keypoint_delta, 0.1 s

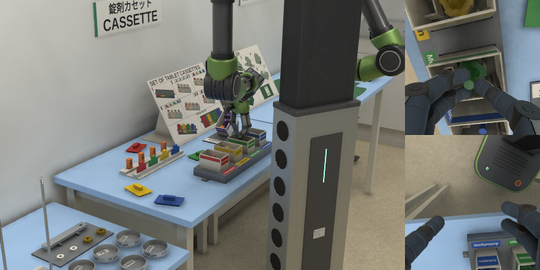R 399 706 2050, -1 100 -1, -55 -1 -84, 68, tips 0 -43 145, 12 42 147, -12 42 147. L 149 761 2070, 4 100 -6, -64 7 77, 3, tips 0 10 145, 12 -11 146, -12 -9 147. Base. Camera 860, 0 35 94, 100 0 0

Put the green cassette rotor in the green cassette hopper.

R500500500502500504497500496t500500500i500500500m500500500 L500513499503500498498501505t500495499i500504499m500505498 B500500500
